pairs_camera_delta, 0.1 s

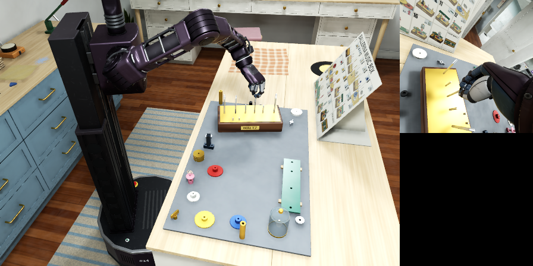R 212 -150 1228, 4 77 64, 68 44 -58, 5, tips 13 31 104, 20 47 105, 5 48 105, -9 36 47, -18 35 43. Base. Camera 1704, -5 -77 -64

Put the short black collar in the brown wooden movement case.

position x=+0 y=+0 z=+0 grip=-5 thumb thumb_x=+2 thumb_y=+14 thumb_z=-5 index index_x=-2 index_y=-8 index_z=-3 middle middle_x=+1 middle_y=-5 middle_z=-2 ring ring_x=+0 ring_y=+0 ring_z=+0 little little_x=+0 little_y=+0 little_z=+0 | base forward=+0 left=+0 turn_left=+0.0
